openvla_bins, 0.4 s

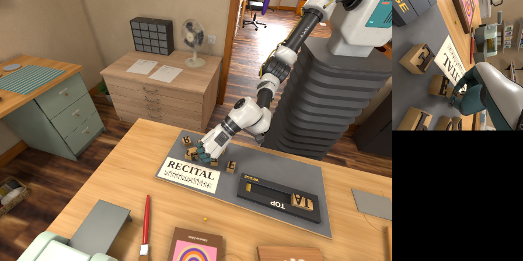R 19 90 655, -54 39 74, -43 63 -64, 3, tips 15 34 123, 16 59 124, 7 45 63, -10 43 56, -22 42 51. Base. Camera 559, 2 -71 -70

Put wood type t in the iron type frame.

127 115 105 128 122 122 0 129 129 127 129 126 127 128 128 128 128 128 128 128 128 128 128 128 128
